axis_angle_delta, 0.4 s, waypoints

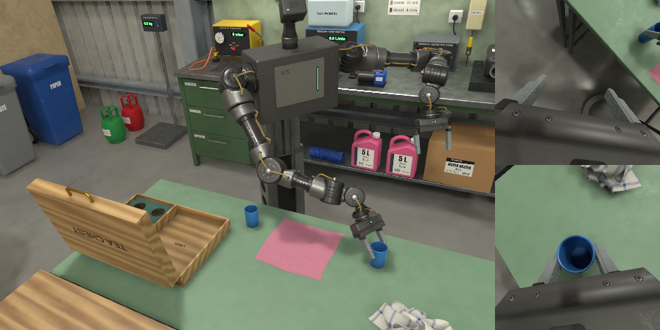R 672 22 59, 63 11 -77, 17 -99 0, 57. L 461 404 258, 41 -12 -90, -27 -96 0, 110. Base. Camera 1536 -683 1102, -82 25 -52, 34 93 -9

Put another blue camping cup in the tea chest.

right position: 0.0 0.0 11.2; gripper: 5.0
left position: 0.0 0.0 0.0
base: 0.0 0.0 0.0
